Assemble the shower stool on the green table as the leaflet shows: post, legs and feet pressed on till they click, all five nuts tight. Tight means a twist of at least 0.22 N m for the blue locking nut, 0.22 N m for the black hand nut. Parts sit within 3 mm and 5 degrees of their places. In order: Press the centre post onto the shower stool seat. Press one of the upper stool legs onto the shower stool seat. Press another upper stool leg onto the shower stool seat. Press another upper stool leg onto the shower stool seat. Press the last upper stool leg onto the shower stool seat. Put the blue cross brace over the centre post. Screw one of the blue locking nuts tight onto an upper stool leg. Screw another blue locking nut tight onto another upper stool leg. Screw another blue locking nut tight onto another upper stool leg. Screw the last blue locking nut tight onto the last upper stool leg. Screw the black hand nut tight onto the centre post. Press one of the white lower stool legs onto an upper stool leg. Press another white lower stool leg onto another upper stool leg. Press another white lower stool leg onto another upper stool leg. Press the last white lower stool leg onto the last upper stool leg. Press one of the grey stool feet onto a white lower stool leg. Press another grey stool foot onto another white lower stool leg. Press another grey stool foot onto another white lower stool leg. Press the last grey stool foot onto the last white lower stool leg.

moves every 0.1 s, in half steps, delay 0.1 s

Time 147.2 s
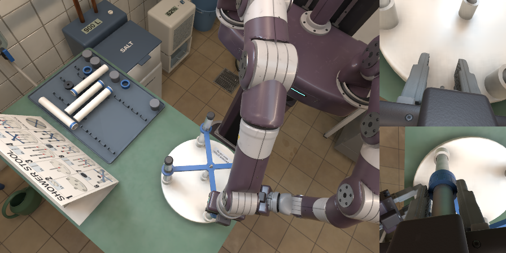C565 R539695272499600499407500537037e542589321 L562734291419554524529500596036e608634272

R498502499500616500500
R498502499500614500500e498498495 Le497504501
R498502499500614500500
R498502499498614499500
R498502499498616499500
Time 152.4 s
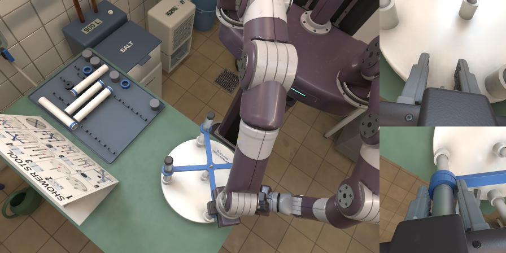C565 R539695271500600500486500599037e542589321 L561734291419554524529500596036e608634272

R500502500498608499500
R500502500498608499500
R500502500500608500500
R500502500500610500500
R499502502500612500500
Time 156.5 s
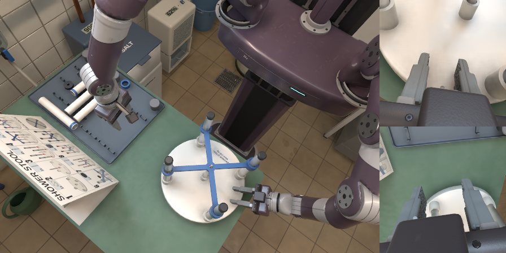C565 R463689342511599503549492587050e486572360 L561734291419554524529500596036e608634272

R473542600497476497500
R479542598496476498500
R481542599496476498500
R482544599496476500500
R487546599495476502500
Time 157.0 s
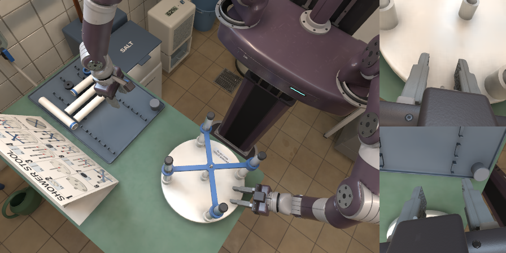C565 R456700368514599502528494596050e476580376 L561734291419554524529500596036e608634272

R489548595493474506500
R491552594494474508500
R492558593497474512500
R496564588499474513500
R497564575501474513500
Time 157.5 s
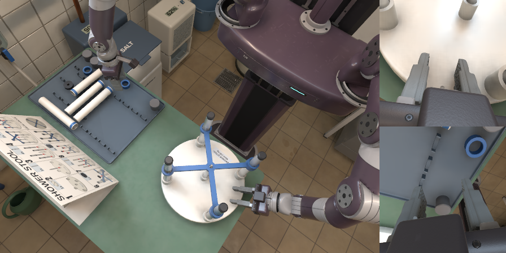C565 R453714394510599499505501600050e471592395 L561734291419554524529500596036e608634272

R498560560501478513500
R499548543501484513500
R499534528502488510500
R501516513
R503506503501498503500
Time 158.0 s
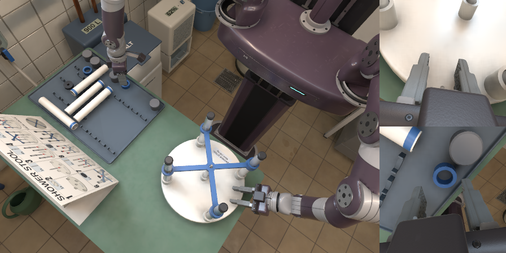C565 R452729408501600499487501599050e471604406 L561734291419554524528500596036e608634272

R501498498501500503500
R501498498
hold
R503500499
R503510499
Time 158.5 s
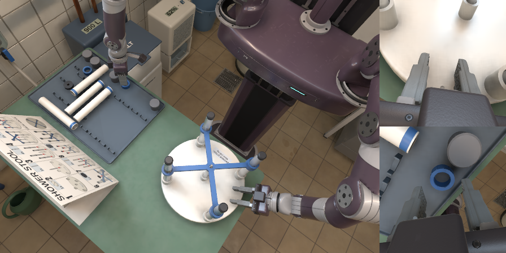C565 R452729409499600500486500599050e472605407 L561734291419554524529500596036e608634272

R503522499
R503532499
R501534498
R501528498
R503520499
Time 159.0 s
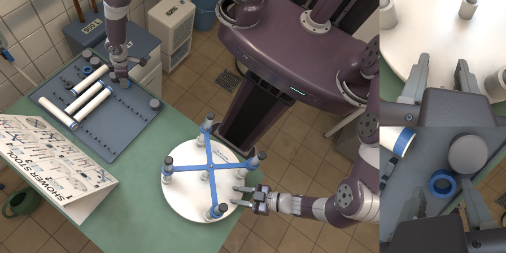C565 R452735409500600500486500599050e472612406 L561734291419554524529500596036e608634272

R503510499
hold
hold
hold
R502498501500500500460
R502498501500500500460
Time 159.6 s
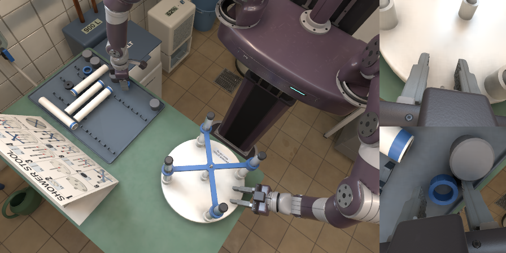C565 R452739408499600500486500599050e472615406 L561734291419554524529500596036e608634272

R502498501500500500460
R503498499500500500490
R501486498500500500490
R501466498500500500490
R503450497501494498500
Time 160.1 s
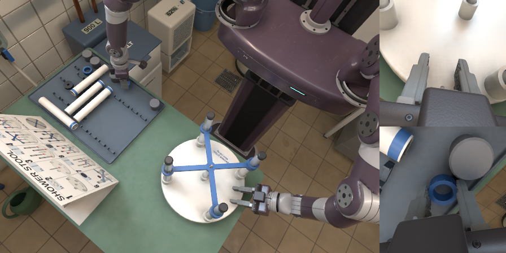C565 R452738409500600500486500599037e472614406 L561734291419554524529500596036e608634272

R509442495499480493500
R516438489498464486500
R521434481498446479500
R532432472497434477500
R539430465496430474500
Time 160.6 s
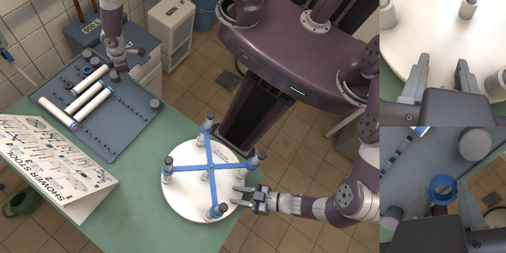C565 R454725407506600500468502595037e471600405 L561734291419554524529500596036e608634272

R547430457493428475500
R553430454491426476500
R558432447491424476500
R563434442490422478500
R567436442489420480500
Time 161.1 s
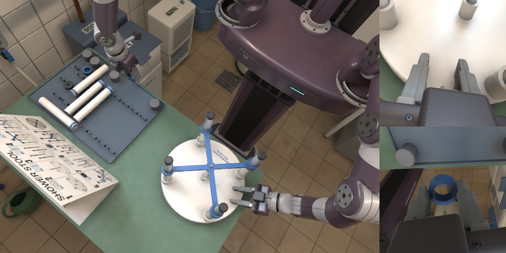C565 R467705395526596506415519549037e473584393 L561734291419554524529500596036e608634272

R570436441487420481500
R570438441487422481500
R572440442488422484500
R573442443488422484500
R573444443486422483500
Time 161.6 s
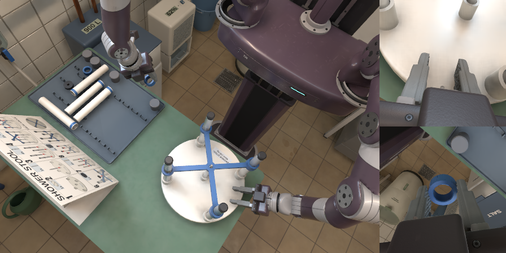C565 R484689380531593519408534480037e482568375 L561734291419554524529500596036e608634272

R573446443485422485500
R573448443484420486500
R573450443486418487500
R573452443486418487500
R573456445483420488500
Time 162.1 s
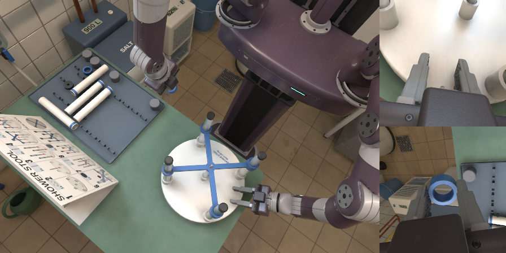C565 R503675364524593529451537421037e501555359 L561734291419554524529500596036e608634272

R570462450483422488500
R567468453483422490500
R564472454480422491500
R558478458480424491500
R554484462477424492500
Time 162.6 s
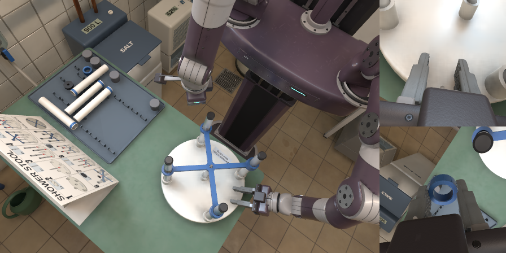C565 R519666352511595528513527405037e524544353 L561734291419554524529500596036e608634272

R548494466476426494500
R539502471476430494500
R528510477476436494500
R516514483476444496500
R509514491481456498500
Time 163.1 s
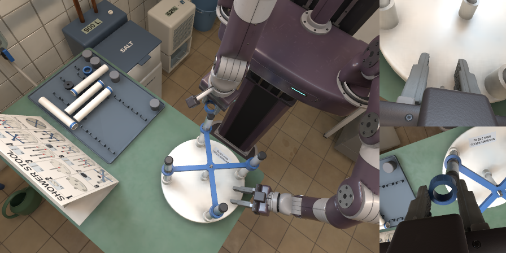C565 R532665342501599511575506434037e536541354 L562734291419554524529500596036e608634272

R502512495485470500500
R501508498491482500500
hold
hold
hold
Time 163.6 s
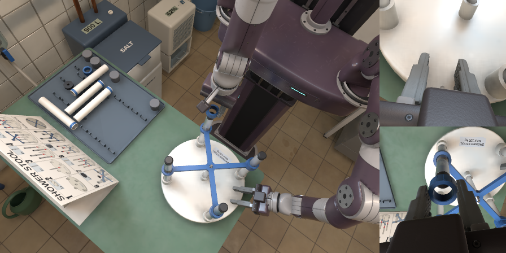C565 R533667341500600500589500454037e536542354 L561734291419554524529500596036e608634272

hold
R499500502
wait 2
R499508502
R499518502
R499524502
R500524500
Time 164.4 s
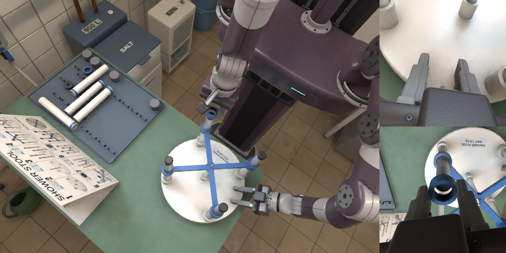C565 R533669341500600500589500454037e536543352 L562734291419554524529500596036e608634272

R500532500e496530485
R500542500e499542497 Le498504510
R499556502
R499568502
R499568502
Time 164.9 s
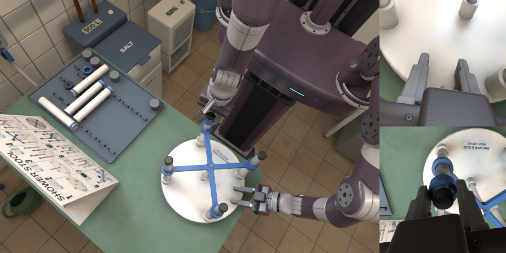C565 R533682341500600500589500454037e535553348 L562734291419554524528500596036e609634272

R498558499497498501500
R500544500
R499530502
R499514502
R499506502500508500500
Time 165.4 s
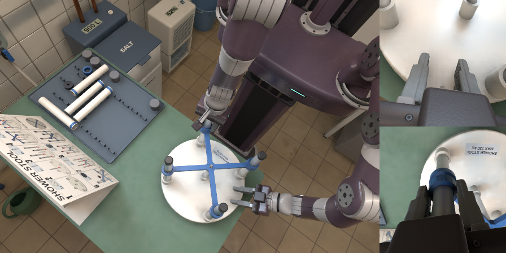C565 R533694341500600499589500455037e533567340 L562734291419554524528500596036e609634272

R500506500500546500500
R500506500500588500500
R500506500500610500500
R499506502498614499500
R499506502498614499500
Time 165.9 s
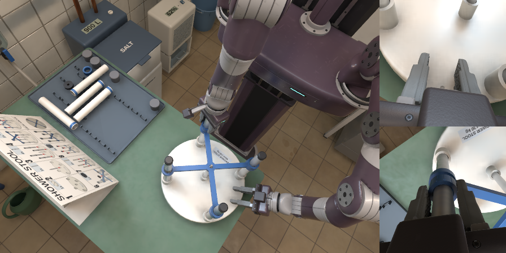C565 R533694341499600499545500411037e533567340 L562734291419554524528500596036e608634272

R499506502500614500500
R499506502500614500500
R499506502500614500500
R499506502501614498500
R499506502500612500500
